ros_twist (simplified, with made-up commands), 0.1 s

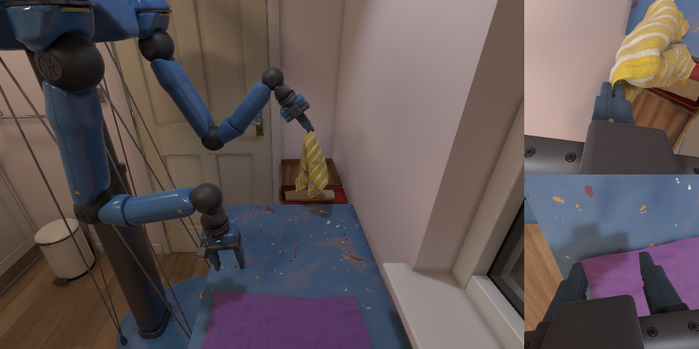R 346 -236 916, 14 0 -99, 99 -1 14, 60. L 599 188 1155, 59 0 -81, -81 0 -59, 2. Base. Camera 497 -779 1504, -7 87 -48, 100 6 -5

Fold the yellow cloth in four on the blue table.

right_twist: {linear: {x: 0.000, y: 0.000, z: 0.000}, angular: {x: 0.00, y: 0.00, z: 0.00}}
right_gripper: {position: 0.060}
left_twist: {linear: {x: -0.005, y: -0.126, z: -0.008}, angular: {x: 0.00, y: 0.00, z: 0.00}}
left_gripper: {position: 0.003}
cmd_vel: {linear: {x: 0.000, y: 0.000}, angular: {z: 0.00}}
